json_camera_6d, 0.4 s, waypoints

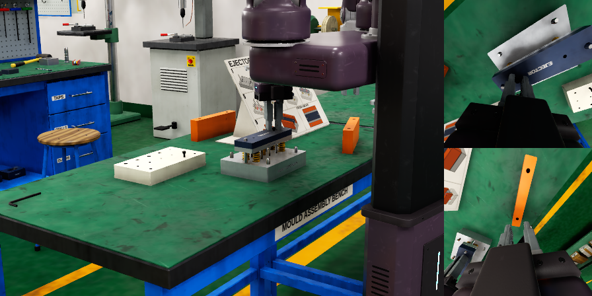R 380 -170 1894, 1 97 25, 100 -3 8, 26. L 142 -62 1756, 2 97 24, -97 8 -22, 16. Base. Camera 487, -2 -97 -25
{"right": {"position": [0.380, -0.170, 1.894], "rotation": [-0.089, -0.246, 0.965, 0.996, -0.034, 0.083], "gripper": 0.026}, "left": {"position": [0.142, -0.062, 1.756], "rotation": [0.237, 0.230, -0.944, -0.971, 0.076, -0.225], "gripper": 0.016}, "base": [0.000, 0.000, 0.000]}

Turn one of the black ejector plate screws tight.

{"right": {"position": [0.380, -0.169, 1.893], "rotation": [-0.089, -0.246, 0.965, 0.996, -0.034, 0.083], "gripper": 0.026}, "left": {"position": [0.142, -0.063, 1.755], "rotation": [0.915, 0.077, -0.396, -0.403, 0.231, -0.886], "gripper": 0.016}, "base": [0.001, 0.000, 0.000]}
